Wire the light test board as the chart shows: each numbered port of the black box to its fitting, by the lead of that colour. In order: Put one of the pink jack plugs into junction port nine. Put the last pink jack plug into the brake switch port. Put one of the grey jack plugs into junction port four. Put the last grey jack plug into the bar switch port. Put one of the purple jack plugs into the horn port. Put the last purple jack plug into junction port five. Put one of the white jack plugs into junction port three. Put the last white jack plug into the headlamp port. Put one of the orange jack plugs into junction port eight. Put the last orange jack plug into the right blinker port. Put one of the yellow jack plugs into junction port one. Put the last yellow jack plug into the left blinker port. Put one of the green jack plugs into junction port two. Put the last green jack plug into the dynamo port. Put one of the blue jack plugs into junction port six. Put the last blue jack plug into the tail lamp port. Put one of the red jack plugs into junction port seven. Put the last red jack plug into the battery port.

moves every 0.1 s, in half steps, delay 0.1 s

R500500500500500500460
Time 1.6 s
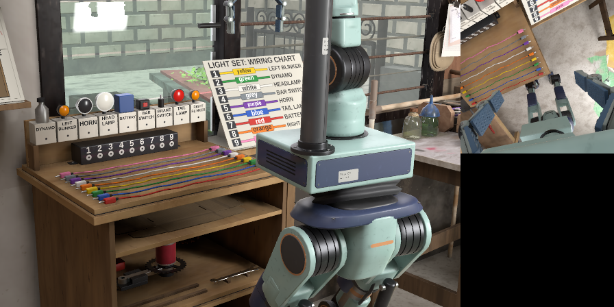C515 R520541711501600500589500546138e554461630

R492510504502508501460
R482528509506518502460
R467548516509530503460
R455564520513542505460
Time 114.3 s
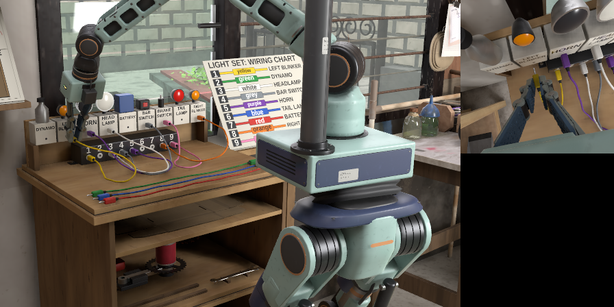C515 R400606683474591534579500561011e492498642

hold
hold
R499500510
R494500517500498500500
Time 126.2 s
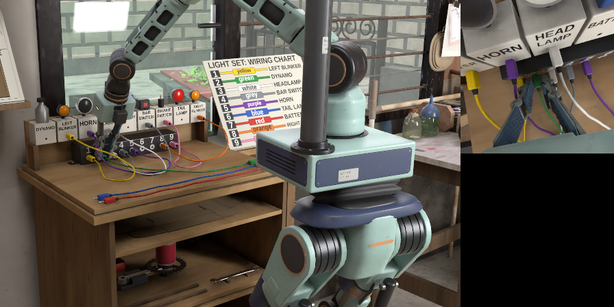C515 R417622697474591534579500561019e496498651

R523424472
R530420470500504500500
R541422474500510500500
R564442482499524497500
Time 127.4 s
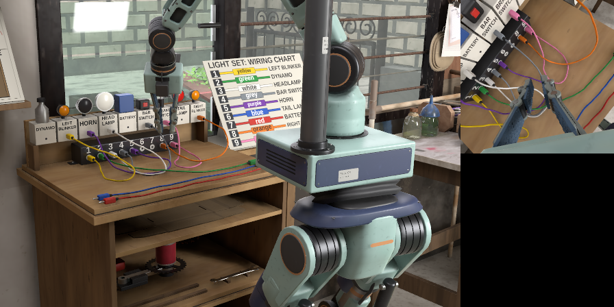C515 R464602692502590543600501494019e516474633

R609514509499558497500
R611514510498558499500
R611514510498558499500
R609518509501556498500
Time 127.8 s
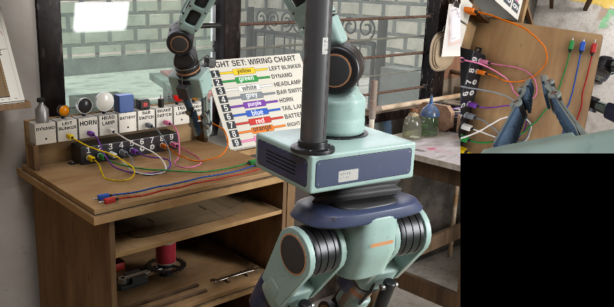C515 R488604694519591537588501452019e519473633

R604528511501552498500
R588540514499540497500
R556544516498522499500
R526534511500508500500
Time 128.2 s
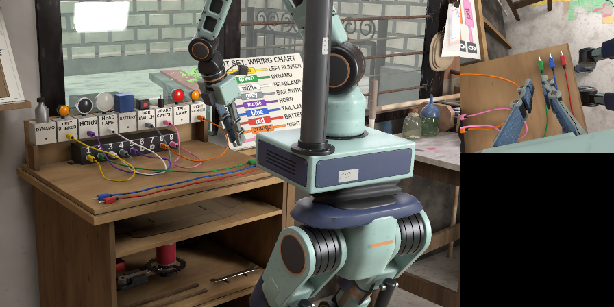C515 R510610696532591527564500423019e518474637

R511516504
hold
hold
hold
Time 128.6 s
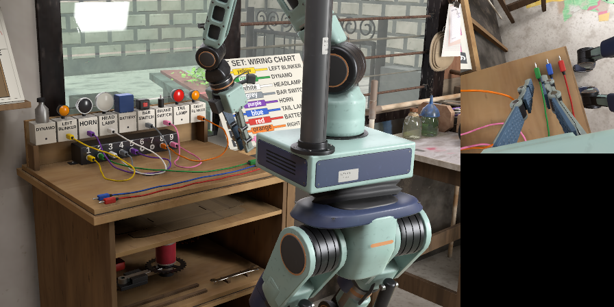C515 R514615698533591526561500421019e516476640

hold
R507514505
R514528509
R516536510501502498500
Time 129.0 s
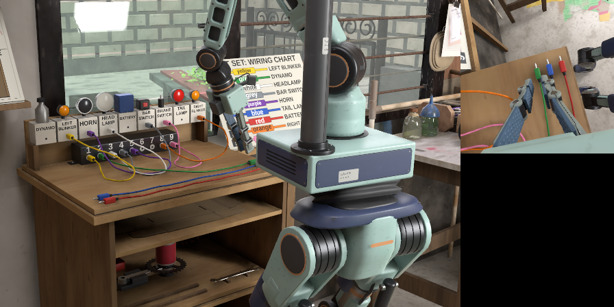C515 R515617698533591526561500421019e515477640

R514534509
R511532510500500500500
R510526508500500500481
R507516505
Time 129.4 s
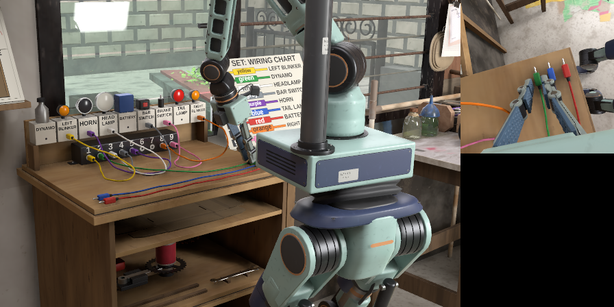C515 R518624700534590526561500421019e510482644

hold
hold
hold
hold
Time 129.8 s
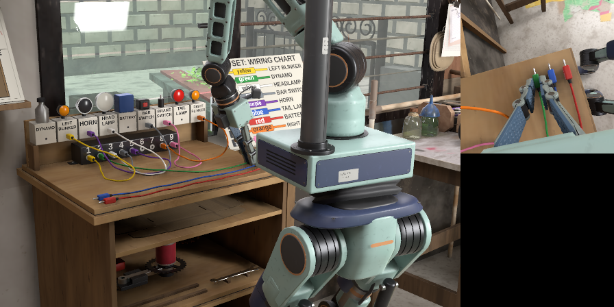C515 R518625701534590526561500421012e508483645

R498496499
R498470499
R495442496
R490418492500498500500
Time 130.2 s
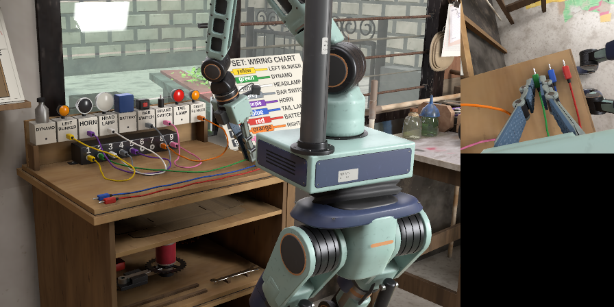C515 R518621701534590526561500421011e510481644

R478408490500494500500e569448467
R449418482498482499500
R419434476499472497500
R394460469501462498500
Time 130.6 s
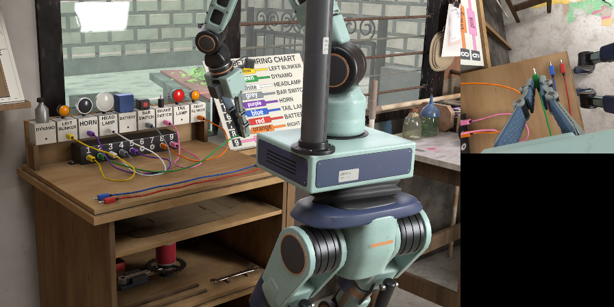C515 R510603697530591529568500427011e524471636

R382484467500456500500
R376494467500454500500
R372496466500452500500
R375496464499452502500
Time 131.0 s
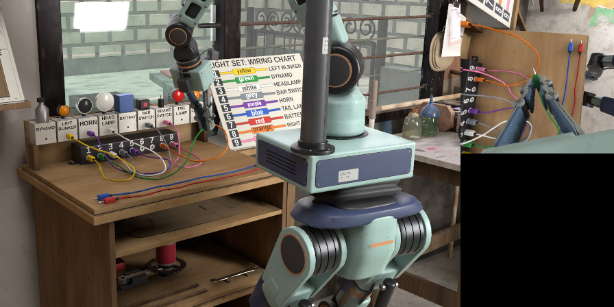C515 R484599690521590537588499452011e521471631

R377496465499454502500
R375496464501454503500
R375496464501454503500
R377494465499452502500
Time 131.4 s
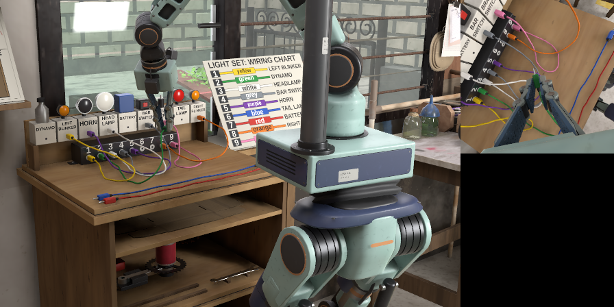C515 R457598683507590542599499486011e514475629

R377494465499454502500
R375496464499454502500
R377496465499452502500
R377494465501452503500
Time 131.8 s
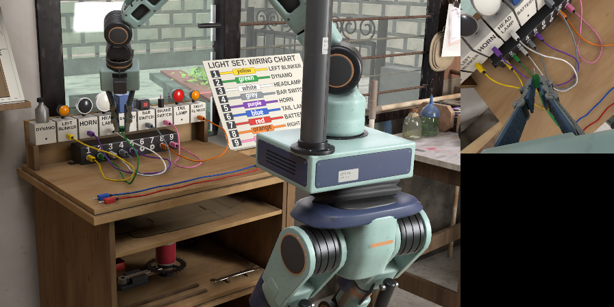C515 R430597675493591541598499520011e506481629

R378494468501454503500
R379500470499456502500
R384508480499458504500e457556532
R405524505499470504500
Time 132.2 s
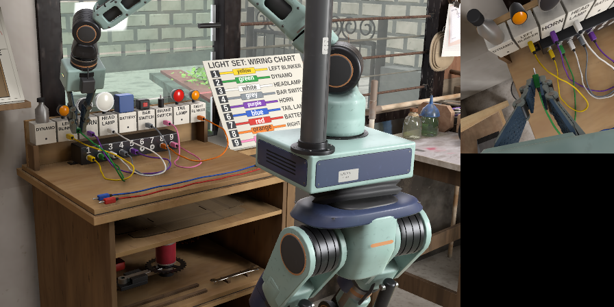C515 R403597668480591536586499552011e496490632

R427538525501482503500
R452544534
R472536532
R488520523499500502500
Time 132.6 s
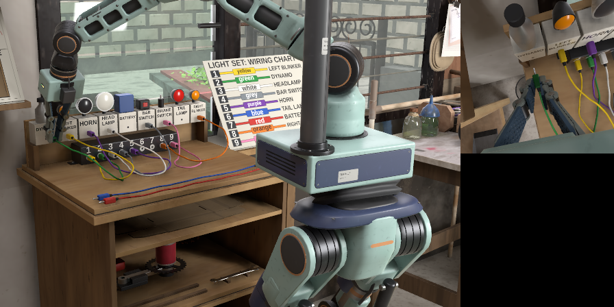C515 R389605672475591534579499561011e488504638

R497506509499500502500
hold
hold
R495500507
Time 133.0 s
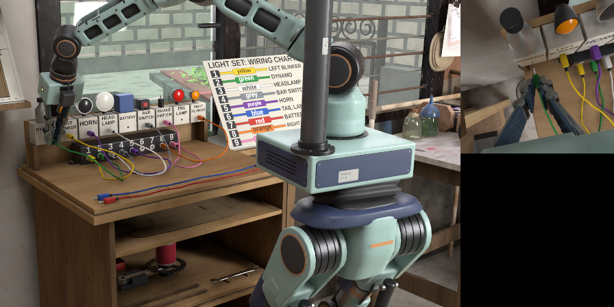C515 R388607674474591533579500561011e486507639

R491500514501500503500
R490500516
R490500516
R491500514
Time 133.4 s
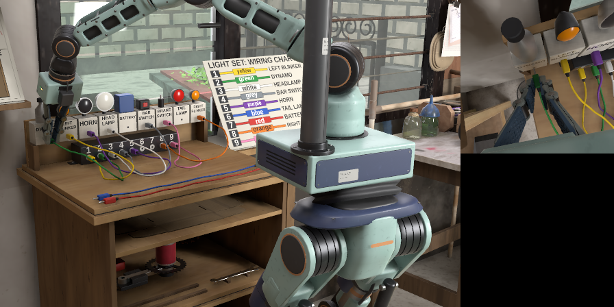C515 R386607677473590534579500561011e485509641

R488500515
R487498519
R484500520
R484500520
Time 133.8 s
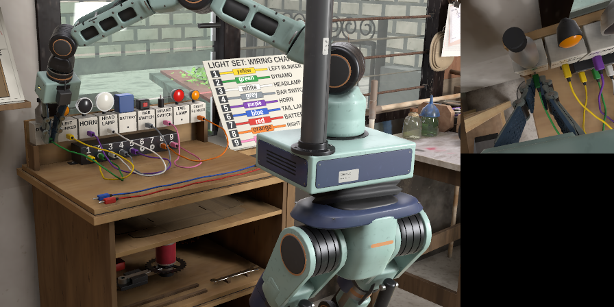C515 R385607678474591533579500561011e485511642

R484500522
hold
R489500513503500503500
R495500509
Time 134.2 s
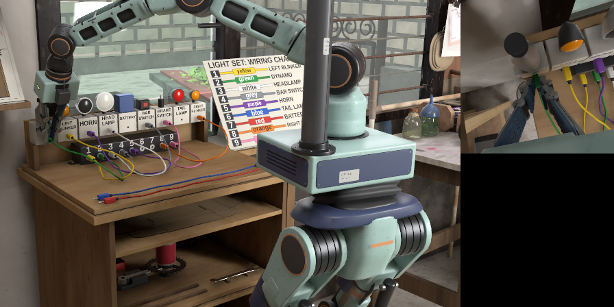C515 R384607679475591533579500561011e484513642

R499500502
R500500500
R503498499
hold
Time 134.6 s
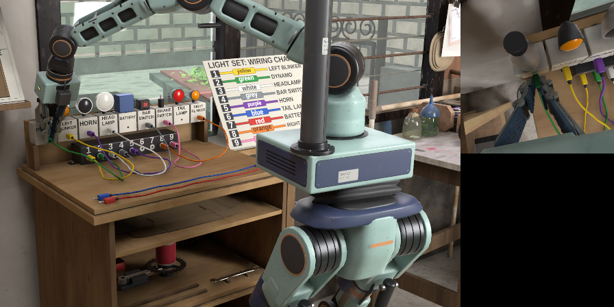C515 R384607679473590534579500561011e484512642

hold
R503498499500500500510
R503498499500500500507
hold
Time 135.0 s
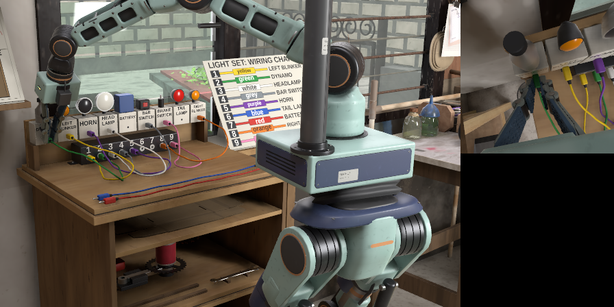C515 R385607679473590534579500561016e485511642

hold
R501498496
R512482485
R526466473500502500500
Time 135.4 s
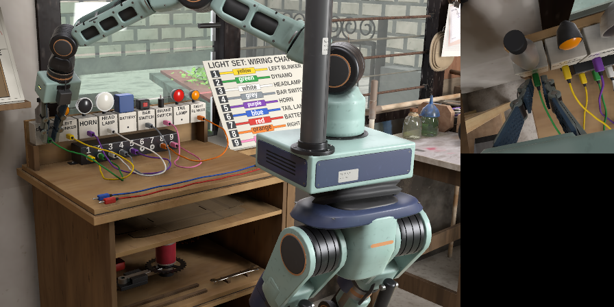C515 R385606678473590534579500561019e485511641

R556460473500512500500
R584468479501522498500
R604484494501532498500
R617502510498542499500
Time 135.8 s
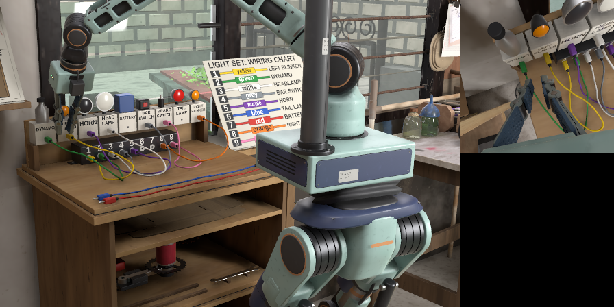C515 R399598673477590537585500552019e492497636

R623512518498546499500
R623512518499546497500e536458487
R624510516499546497500e533464490
R625510519499546497500
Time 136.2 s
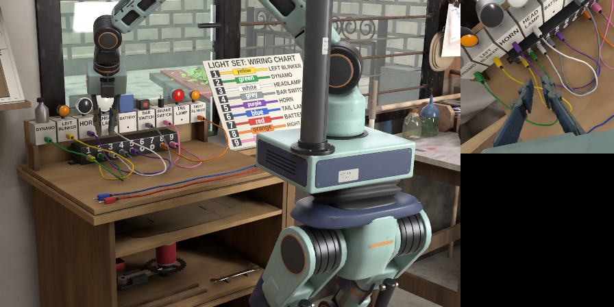C515 R425600677489590542598501522019e501485631

R625512519499546497500
R623512518499546497500
R623510518499546497500
R623510518499546497500
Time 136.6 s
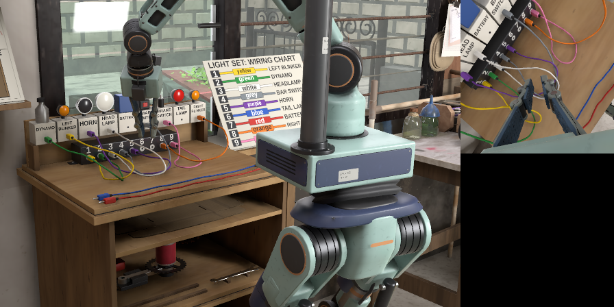C515 R452602681504590543599501488019e509478628

R623510518499546497500
R623512518499546497500
R621510517499544497500
R621510517499544497500
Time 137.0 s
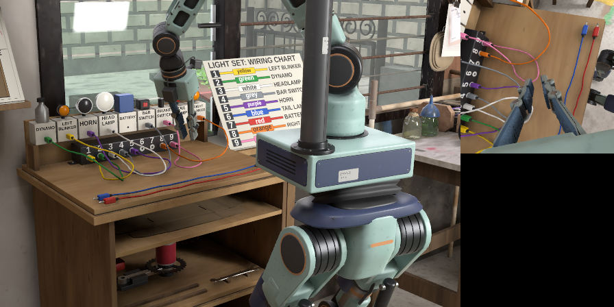C515 R479604684518591538590501456019e515474628

R623510518498546499500
R619512518498544499500
R612522518499538497500
R597532519501532498500
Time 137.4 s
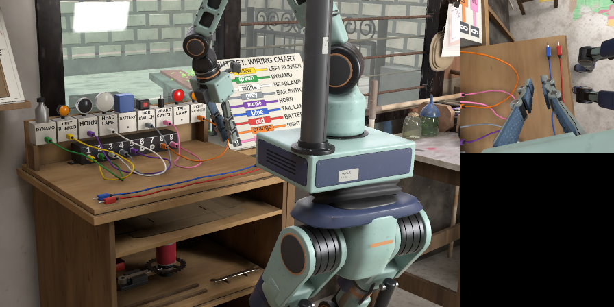C515 R508607689530591529569500427019e522471632

R568540518501520498500
R538538513501508498500
R514524507
R504508501500500500500
